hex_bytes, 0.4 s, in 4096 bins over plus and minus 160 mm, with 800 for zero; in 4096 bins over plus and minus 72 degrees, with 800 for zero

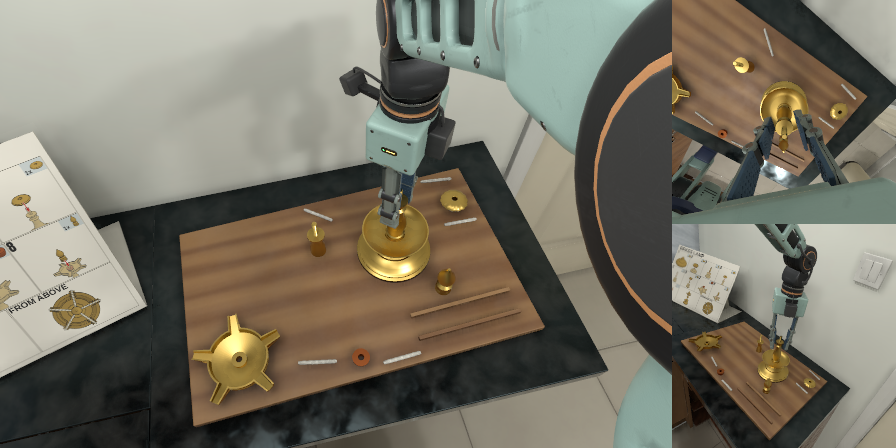R 60 512 371, -1 100 1, 47 0 88, 37. Base. Camera 657, -4 83 55, 100 5 0

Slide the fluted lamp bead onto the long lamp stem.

80480268A8027FF771BB5800800800
